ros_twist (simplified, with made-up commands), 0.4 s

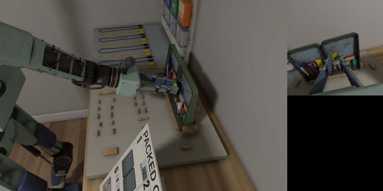R 640 -45 159, 94 0 -34, 0 -100 -1, 23. Base. Camera 487 -567 618, 8 73 -68, 99 -15 -4

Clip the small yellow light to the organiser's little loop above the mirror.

twist: {linear: {x: 0.037, y: -0.001, z: -0.012}, angular: {x: 0.02, y: 0.01, z: -0.02}}
gripper: {position: 0.018}
cmd_vel: {linear: {x: 0.000, y: 0.000}, angular: {z: 0.000}}
